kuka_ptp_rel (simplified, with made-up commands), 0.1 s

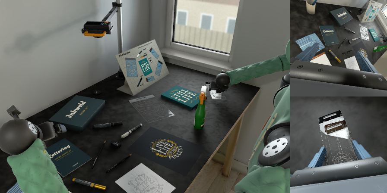R joints 87 100 -112 123 -150 78 108, 504 -747 18, 27 -66 -71, -92 -38 0, 78. L joints 42 56 -7 101 -82 87 -9, 773 466 345, 41 -67 -62, -68 -68 28, 110. Torso joints 688. Base. Camera 174 901 882, 41 -76 -50, -88 -48 1

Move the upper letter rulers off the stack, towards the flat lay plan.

R: PTP_REL {A1 0.81, A2 0.53, A3 0.52, A4 -0.13, A5 0.32, A6 -1.27, A7 -2.87}
R: GRIP(74.0)
